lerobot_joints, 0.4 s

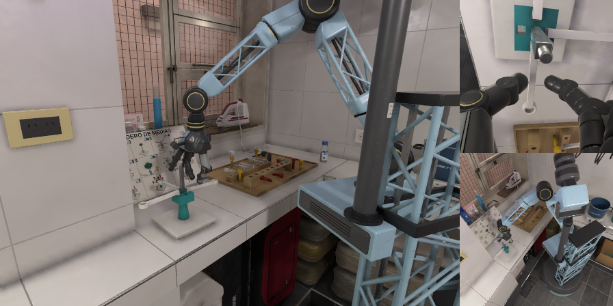R joints -37 26 28 110 -21 47 52, 386 525 160, 8 1 -100, 90 42 7, 21, tips 0 -23 175, 30 112 167, 0 21 178, -30 113 167. Torso joints 501. Base. Camera -502 727 503, 90 -34 -27, -35 -94 1
{"j1.pos": -37.3, "j2.pos": 25.5, "j3.pos": 28.0, "j4.pos": 109.5, "j5.pos": -21.3, "j6.pos": 47.1, "j7.pos": 52.2, "grip.pos": 14, "thumb_x.pos": 0.0, "thumb_y.pos": -23.4, "thumb_z.pos": 175.4, "index_x.pos": 30.3, "index_y.pos": 112.5, "index_z.pos": 166.9, "middle_x.pos": 0.0, "middle_y.pos": 21.3, "middle_z.pos": 178.0, "ring_x.pos": -30.3, "ring_y.pos": 113.2, "ring_z.pos": 166.7, "t1.pos": 500.8, "forward.pos": 0.0, "left.pos": 0.0, "turn_left.pos": 0.0}

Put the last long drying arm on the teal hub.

{"j1.pos": -22.5, "j2.pos": 23.4, "j3.pos": 33.4, "j4.pos": 111.5, "j5.pos": -19.4, "j6.pos": 47.6, "j7.pos": 28.2, "grip.pos": 14, "thumb_x.pos": 0.0, "thumb_y.pos": -24.1, "thumb_z.pos": 175.2, "index_x.pos": 30.3, "index_y.pos": 123.9, "index_z.pos": 157.6, "middle_x.pos": 0.0, "middle_y.pos": 21.5, "middle_z.pos": 177.8, "ring_x.pos": -30.3, "ring_y.pos": 124.4, "ring_z.pos": 157.1, "t1.pos": 501.2, "forward.pos": 0.0, "left.pos": 0.0, "turn_left.pos": 0.0}
